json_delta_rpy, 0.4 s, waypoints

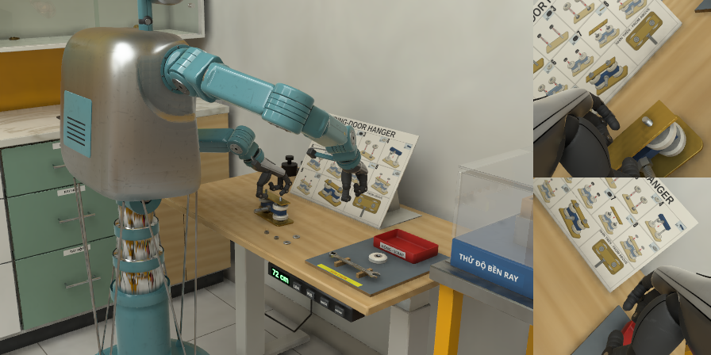R 450 -412 136, 0 0 -100, 97 24 0, 19, tips 17 23 106, 17 70 108, 6 44 74. L 412 -107 64, 0 0 -100, -100 9 0, 27, tips 16 -18 106, 16 -76 108, 6 -44 74. Base. Camera -779 -1623 749, 58 76 -31, 79 -61 0

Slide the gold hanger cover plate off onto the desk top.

{"right": {"position": {"x": 0.1, "y": -0.1, "z": 0.1}, "thumb": {"thumb_x": 0.0, "thumb_y": 0.1, "thumb_z": -0.1}, "index": {"index_x": 0.6, "index_y": 0.2, "index_z": 0.0}, "middle": {"middle_x": 0.0, "middle_y": 0.0, "middle_z": 0.1}}, "left": {"position": {"x": 0.1, "y": 0.4, "z": -8.9}, "rotation": {"roll": -0.1, "pitch": 0.0, "yaw": 0.0}, "grip": 0.27, "thumb": {"thumb_x": 0.0, "thumb_y": -0.9, "thumb_z": 0.0}, "index": {"index_x": 0.0, "index_y": 1.5, "index_z": 0.0}, "middle": {"middle_x": 0.0, "middle_y": 0.4, "middle_z": 0.2}}, "base": {"forward": -0.2, "left": 0.0, "turn_left": 0.0}}
